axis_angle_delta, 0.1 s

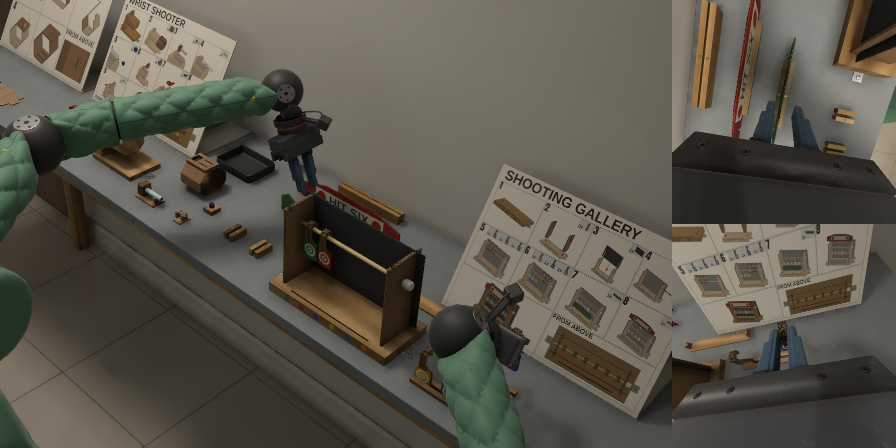R 812 -403 146, 83 -4 -56, -5 -100 0, 11. L 972 187 104, -2 -37 -93, -100 5 0, 24. Base. Camera -215 -821 1124, 64 50 -58, 64 -77 4

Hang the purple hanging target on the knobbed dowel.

right position: -1.0 1.8 2.9; rotation: -0.84 -0.22 -0.49 0.1; gripper: 0.0
left position: 0.0 0.0 -0.1
